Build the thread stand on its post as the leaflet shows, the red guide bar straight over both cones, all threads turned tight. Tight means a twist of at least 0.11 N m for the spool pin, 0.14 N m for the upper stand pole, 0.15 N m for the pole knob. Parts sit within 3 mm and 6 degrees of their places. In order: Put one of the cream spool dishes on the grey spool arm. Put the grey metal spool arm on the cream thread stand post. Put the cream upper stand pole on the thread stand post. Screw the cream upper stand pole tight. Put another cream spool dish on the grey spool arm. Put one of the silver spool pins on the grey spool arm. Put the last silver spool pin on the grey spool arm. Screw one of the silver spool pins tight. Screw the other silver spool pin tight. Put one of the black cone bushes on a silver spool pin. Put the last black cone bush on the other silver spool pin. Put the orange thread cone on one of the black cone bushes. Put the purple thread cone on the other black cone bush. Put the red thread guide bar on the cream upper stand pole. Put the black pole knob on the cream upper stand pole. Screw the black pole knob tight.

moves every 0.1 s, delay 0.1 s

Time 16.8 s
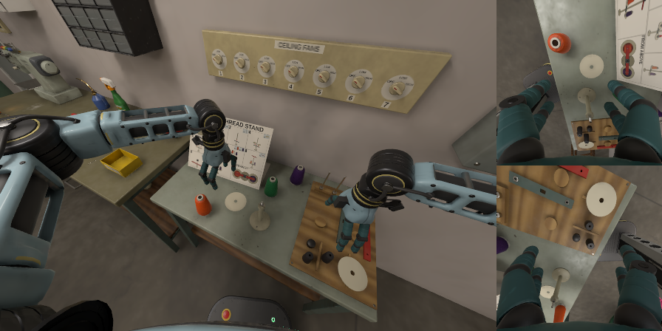C547 R565613300500600500493500400112t519434631i519566631m481566631r481434631e625547253 L476609341500600500556500583080t519548631i519452631m481452631r481548631e412545300

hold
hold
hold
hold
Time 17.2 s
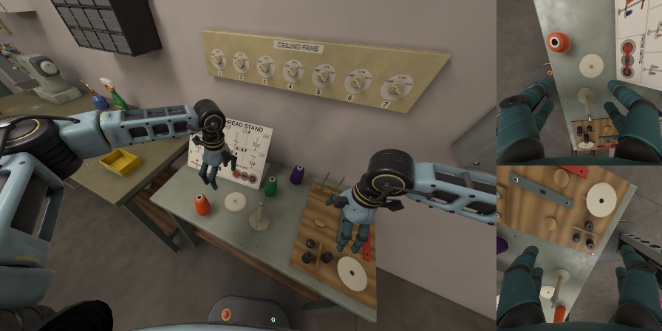C547 R565613300500600500493500400112t519434631i519566631m481566631r481434631e625547253 L476608341500600500556500583080t519548631i519452631m481452631r481548631e412545300

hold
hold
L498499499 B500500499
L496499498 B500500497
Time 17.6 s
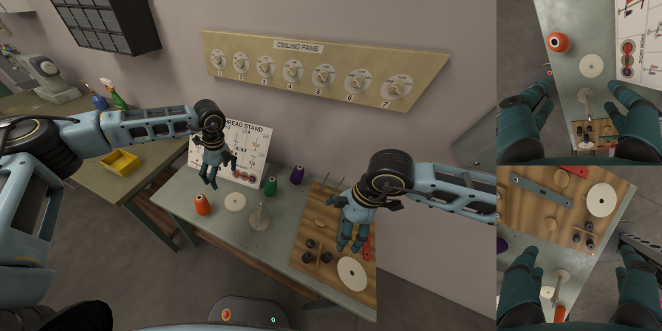C547 R565613300500600500493500400112t519434631i519566631m481566631r481434631e625547253 L476609341500600500556500583080t519548631i519452631m481452631r481548631e411545300

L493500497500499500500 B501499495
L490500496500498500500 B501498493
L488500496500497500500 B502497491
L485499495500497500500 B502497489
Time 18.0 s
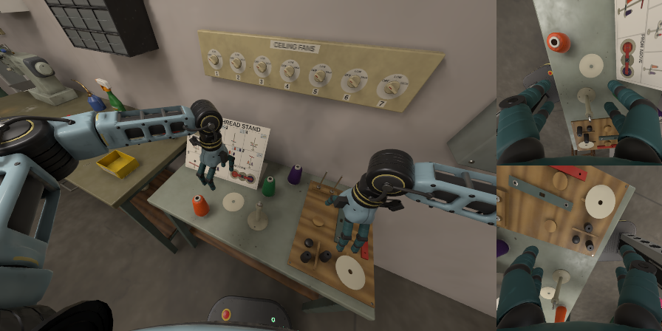C547 R565613300500600500493500400112t519434631i519566631m481566631r481434631e625547253 L474609340500600500554500584080t519548631i519452631m481452631r481548631e410545299

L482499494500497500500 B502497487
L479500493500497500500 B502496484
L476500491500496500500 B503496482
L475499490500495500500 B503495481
